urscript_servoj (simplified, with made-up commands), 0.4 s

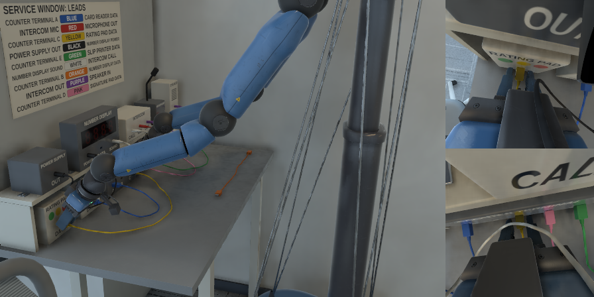R joints -24 28 48 -19 -48 36, 656 -15 52, 54 -2 -84, -5 -100 0, 29. L joints 22 28 46 23 -41 -38, 676 399 53, 61 -3 -79, -5 -100 0, 29. Torso joints 793. Base. Camera -14 1393 655, 22 -92 -32, -97 -24 1
right: servoj([-0.4256, 0.4814, 0.8459, -0.3358, -0.8372, 0.6362])
right: rq_move(177)
left: servoj([0.3909, 0.4882, 0.7974, 0.4052, -0.7123, -0.6684])
left: rq_move(177)
set_torso([0.793])
set_base([0.000, 0.000, 0.0000])

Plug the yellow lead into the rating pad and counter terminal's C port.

right: servoj([-0.4463, 0.3750, 1.0847, -0.3153, -0.9675, 0.6076])
left: servoj([0.4101, 0.3733, 1.0524, 0.3662, -0.8472, -0.6189])
set_base([0.000, 0.000, -0.0001])
